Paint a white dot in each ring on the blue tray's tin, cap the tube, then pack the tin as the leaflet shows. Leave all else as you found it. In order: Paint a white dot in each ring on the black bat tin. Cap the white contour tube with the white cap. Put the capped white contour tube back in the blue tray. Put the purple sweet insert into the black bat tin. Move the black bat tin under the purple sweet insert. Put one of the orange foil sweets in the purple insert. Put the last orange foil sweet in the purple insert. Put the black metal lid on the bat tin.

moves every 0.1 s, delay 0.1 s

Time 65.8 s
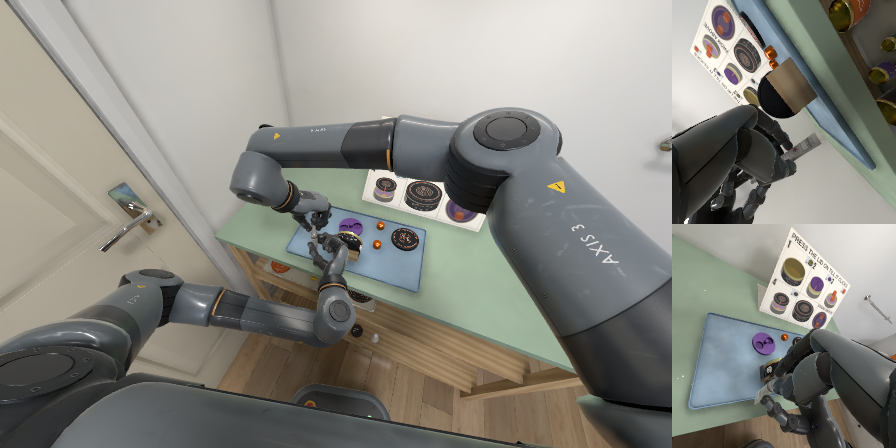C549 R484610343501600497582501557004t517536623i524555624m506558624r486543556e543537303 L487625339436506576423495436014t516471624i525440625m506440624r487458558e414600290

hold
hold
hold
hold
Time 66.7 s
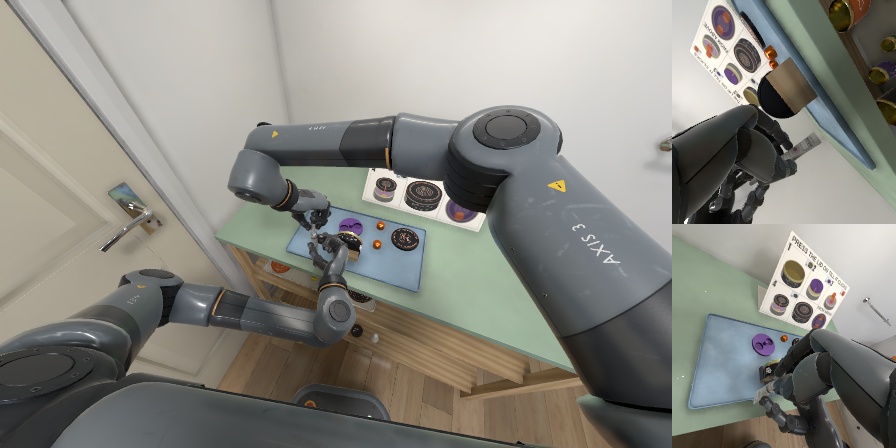C549 R483609344502600497582500558004t517536623i524555624m506558624r486543556e542536303 L487625339436506576423495436014t517471624i525440625m506441624r487458558e414600290

R500503500
R500502500
R500502500
R500502499
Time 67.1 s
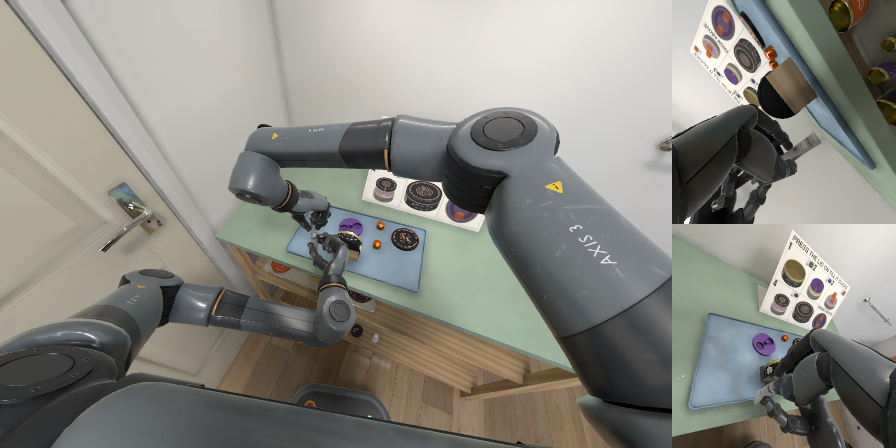C549 R483610344502600497582500558004t517536623i524555624m506558624r486543556e542537303 L487625339436506576423495436014t517471624i525440625m506441624r487458558e414600290

R500500500
R500499500
hold
hold
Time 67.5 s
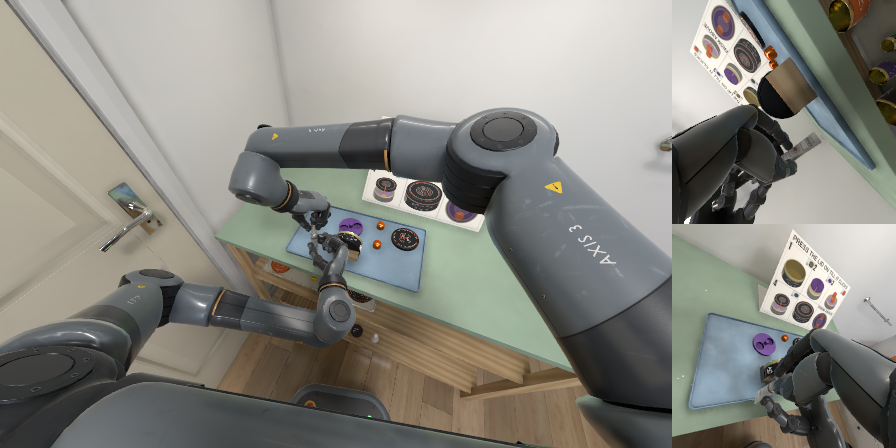C549 R483610344502600497582500558004t517536623i524555624m506558624r486543556e542537303 L487625339436506576423495436014t517471624i525440625m506441624r487458558e414600290

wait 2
R500499500
R500498500
R500498500
R500498500
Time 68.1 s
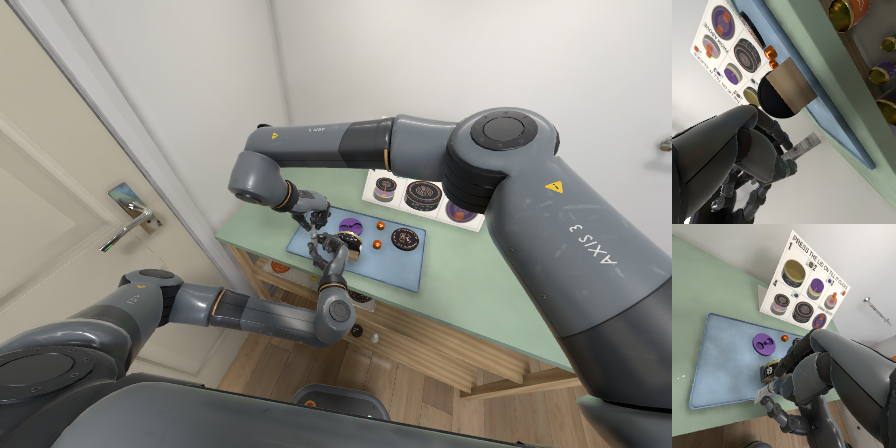C549 R483609344502600497582500558004t517536623i524555624m506558624r486543556e542537303 L487625339436506576423495436014t517471624i525440625m506441624r487458558e414600290

hold
hold
hold
R501500500
R502499500500501501500
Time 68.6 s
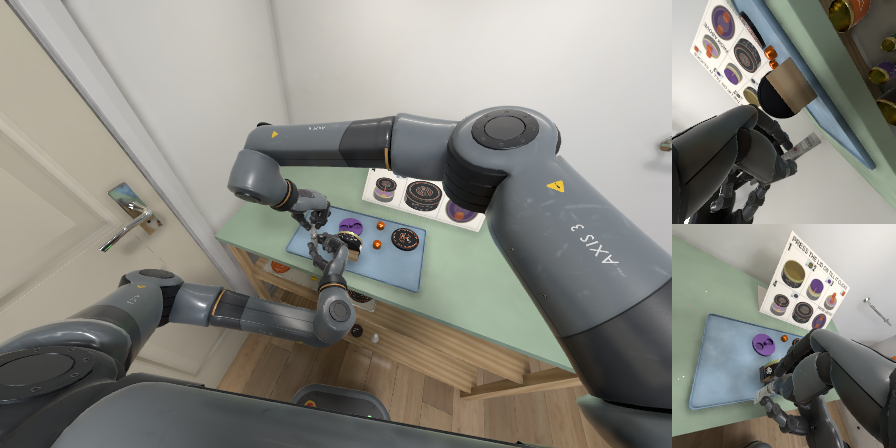C549 R483609344502600497582500558004t517536623i524555624m506558624r486543556e542536303 L487625339436506576423495436014t517471624i525440625m506441624r487458558e414600290

hold
R501501500
R500502500
R500502500
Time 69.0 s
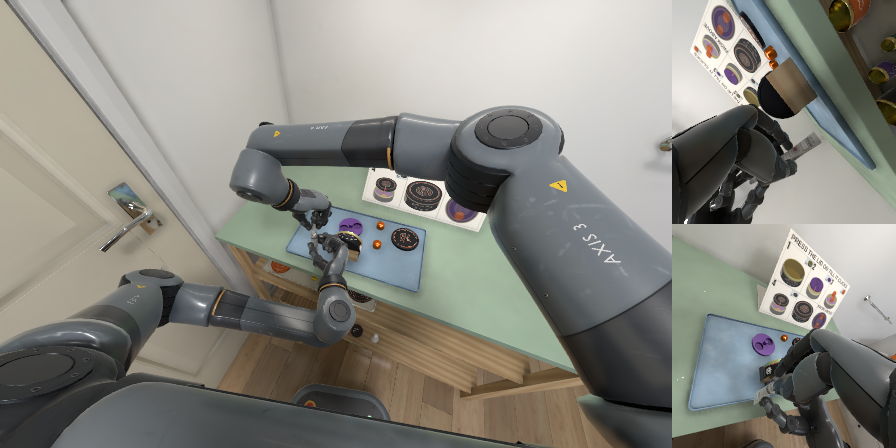C549 R484609344501600497582501557004t517536623i524555624m506558624r486543556e543536303 L487625339436506576423495436014t517471624i525440625m506441624r487458558e414600290

R500502500
R500503500 Lt500492498
hold
R500500500
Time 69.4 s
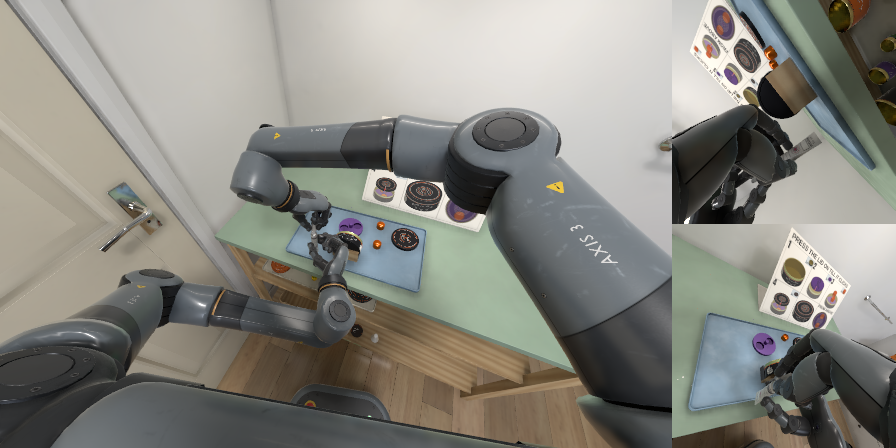C549 R484610344501600497582501557004t517536623i524555624m506558624r486543556e542537303 L487625339436506576423495436014t517471624i525440625m506441624r487458558e414600290

hold
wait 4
R500499499
R500498499
R500498500
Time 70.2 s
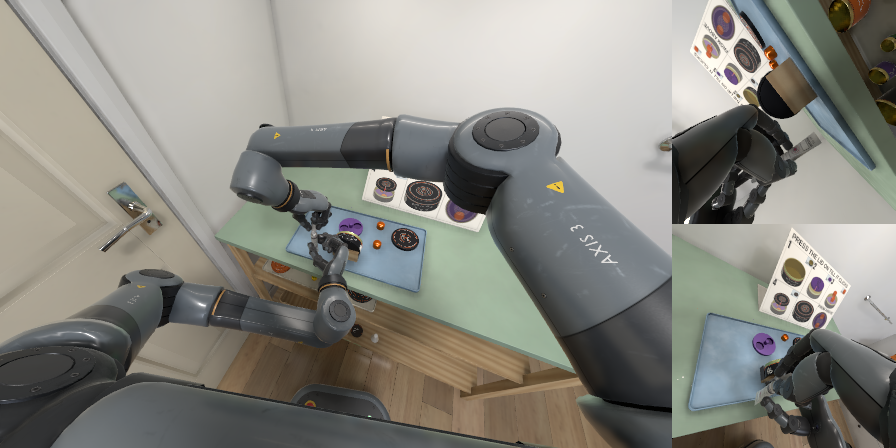C549 R484610344501600497582501557004t517536623i524555624m506558624r486543556e542537303 L487625339436506576423495436014t517471624i525440625m506441624r487458558e414600290

R500498500
hold
hold
hold
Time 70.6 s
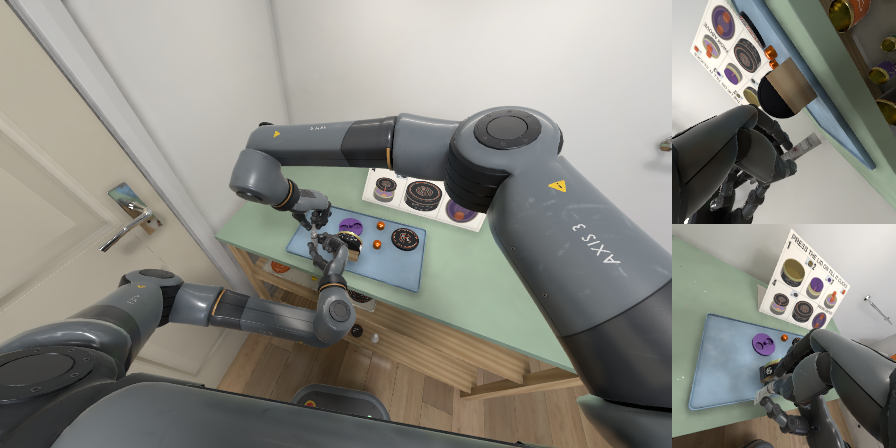C549 R484609344501600497582501557004t517536623i524555624m506558624r486543556e543537303 L487625339436506576423495436014t517471624i525440625m506441624r487458558e414600290

R500499501
R499499501m500493496
R498499501500499500500
R499501500
R500502500
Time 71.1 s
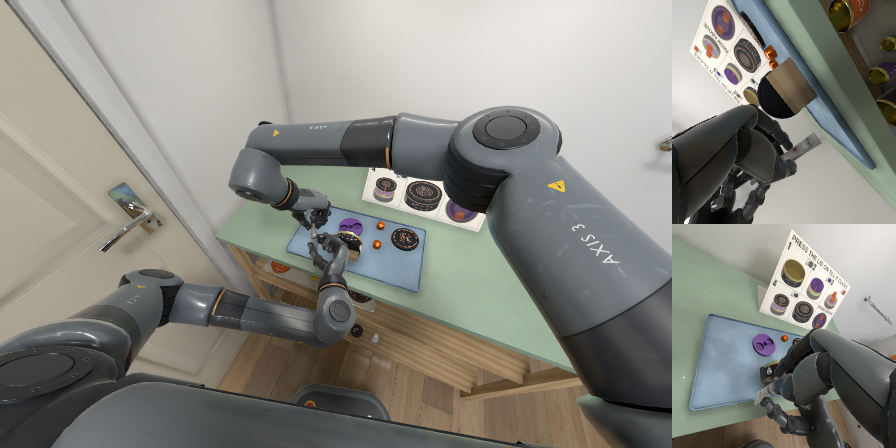C549 R483609344501600497582501558004t517536623i524555624m506558624r486543556e542537303 L487625339436506576423495436014t517471624i525440625m506441624r487458558e414600290

R500502500
R500502500
R500502499
R500502499
